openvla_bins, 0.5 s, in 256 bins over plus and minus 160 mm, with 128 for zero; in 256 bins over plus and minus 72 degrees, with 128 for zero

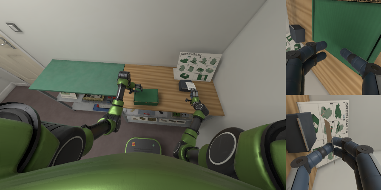R 459 -45 880, 9 -86 50, 0 -50 -87, 0, tips 0 -8 144, 12 5 146, -12 5 146. L -31 -43 899, 70 32 63, -71 38 60, 24, tips 0 21 145, 12 -20 146, -12 -20 147. Base. Camera 1702, 0 -50 -87

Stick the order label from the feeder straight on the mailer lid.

93 126 118 121 124 128 0 128 128 128 128 128 128 128 128 128 128 128 128 128 128 128 50 128 128 128 128 128 128 128 128 128 128 128 128
